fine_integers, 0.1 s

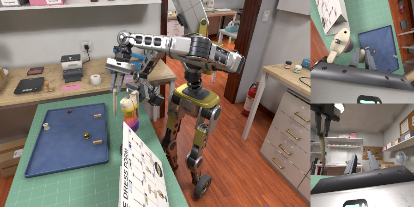R 368 -187 228, 72 -40 57, -60 -77 22, 32. L 530 -67 333, 45 6 -89, 44 -88 16, 17. Base. Camera 948 556 751, -60 -57 -56, -68 73 0
36816,-18686,22788,12066,-1388,21382,3198,53045,-6722,33319,29091,7478,7190,1715,0,0,0

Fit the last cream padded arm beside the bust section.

36833,-18672,22790,12040,-1381,21392,3198,55862,-5214,33651,29937,5243,7687,1121,-1,0,4
